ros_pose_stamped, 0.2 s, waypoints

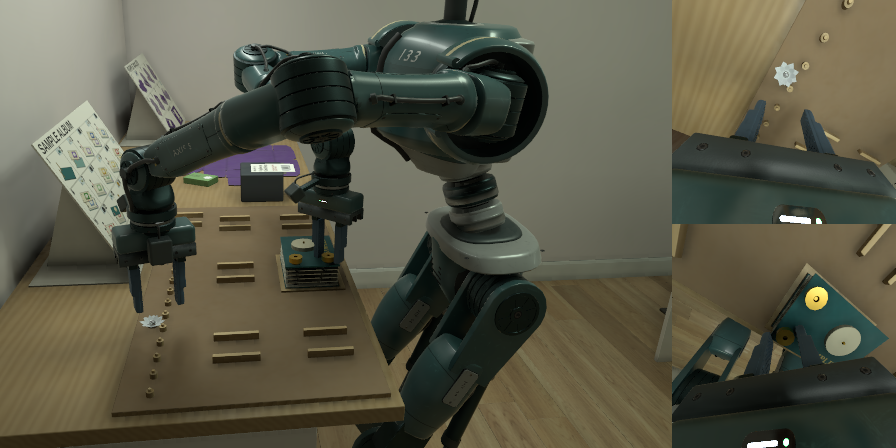R 243 47 73, 0 1 -100, 73 -68 0, 33. L 528 198 74, 0 0 -100, -95 -32 0, 50. Base. Camera 414 1057 527, -17 -92 -36, -99 17 3
right_pose: {position: {x: 0.2428, y: 0.0470, z: 0.0730}, orientation: {x: -0.916, y: -0.401, z: -0.003, w: 0.003}}
right_gripper: {position: 0.0333}
left_pose: {position: {x: 0.5285, y: 0.1979, z: 0.0743}, orientation: {x: 0.812, y: -0.583, z: 0.002, w: 0.001}}
left_gripper: {position: 0.0505}
base: {forward: 0.0000, left: 0.0000, turn_left: 0.000}

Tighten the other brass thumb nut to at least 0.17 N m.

right_pose: {position: {x: 0.2431, y: 0.0471, z: 0.0722}, orientation: {x: -0.792, y: -0.611, z: -0.002, w: 0.003}}
right_gripper: {position: 0.0325}
left_pose: {position: {x: 0.5285, y: 0.1979, z: 0.0743}, orientation: {x: 0.809, y: -0.588, z: 0.004, w: 0.001}}
base: {forward: -0.0001, left: 0.0000, turn_left: 0.000}
